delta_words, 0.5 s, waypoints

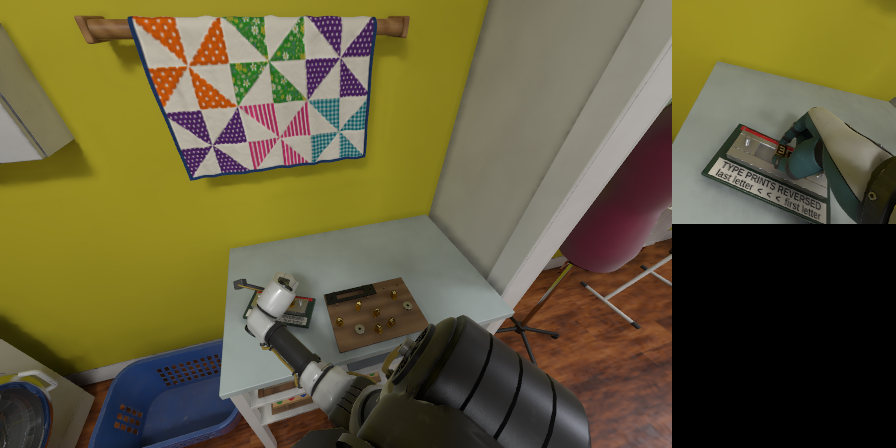R -196 707 508, -28 95 12, 16 -8 98, 6, tips 15 31 124, 16 60 126, 7 45 63, -10 43 55, -22 42 51. Base. Head -50 39. Camera 771, 0 63 78, 100 0 0

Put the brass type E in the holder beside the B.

R right 2 down 1 away 1 tipaway 0 close 6t501511497i502490497m500500500r500500500l500500500 B500500500
